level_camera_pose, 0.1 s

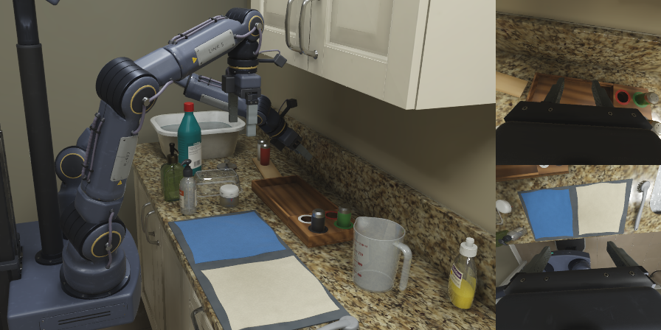R -7 338 1187, 0 100 0, 35 0 -94, 110. L 182 535 1566, 65 69 32, 43 2 -90, 54. Base. Camera 717, 1 35 94, 100 -2 0
R498584547500600500535500406110 L545634642565569532543502410054 B500500500

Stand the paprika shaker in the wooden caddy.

L541633655559568543557502418054
